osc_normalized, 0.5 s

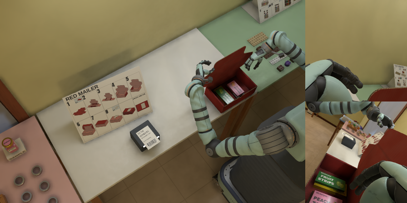R 452 -103 953, -17 26 -95, 32 93 20, 27, tips 13 19 105, 18 59 106, 3 58 105. L 525 145 1074, -2 -93 -37, -99 8 -13, 23, tips 13 -22 104, 18 -57 105, 3 -58 105. Base. Camera -115 890 2404, 42 -26 -87, -55 -84 -1

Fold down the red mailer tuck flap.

[0.049, -0.286, 0.238, 0.306, 0.267, -0.391, 0.42, 0.000, 0.005, 0.002, 0.000, -0.006, -0.001, 0.000, -0.001, 0.003, 0.001, -0.001, 0.002, 0.000, 0.000, 0.000, 0.42, 0.000, 0.000, 0.000, 0.000, 0.000, 0.000, 0.000, 0.000, 0.000, 0.000, 0.000, 0.000]
